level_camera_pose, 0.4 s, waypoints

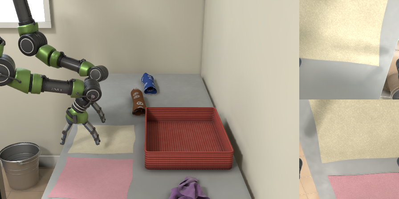R -289 742 1391, 4 100 0, 100 -4 -1, 126, tips 0 -75 146, 12 74 147, -12 74 147. L -290 742 1606, 4 100 0, -100 4 1, 126, tips 0 75 146, 12 -74 147, -12 -74 147. Base. Camera 1587, 0 37 93, 100 0 0
R428685598504600500600496499126t500500500i500500500m500500500 L427685652504600500400504501126t500500500i500500500m500500500 B500500500

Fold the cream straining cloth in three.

R437690598501600501600499499126i500499500m500499500 L437690652500600500400500501126t500499500i500501500m500501500
